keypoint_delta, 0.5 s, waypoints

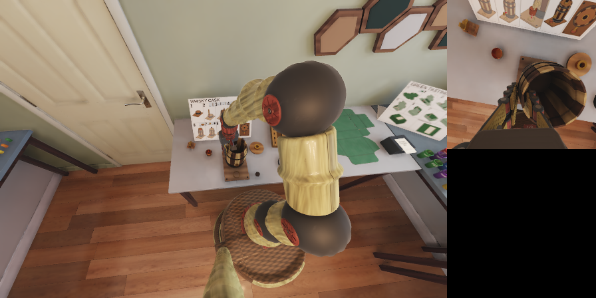R 23 761 426, -2 100 1, 95 2 31, 18. Base. Camera 942, 0 87 50, 100 0 0

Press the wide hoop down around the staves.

R499499501494500495515499503 B500500500
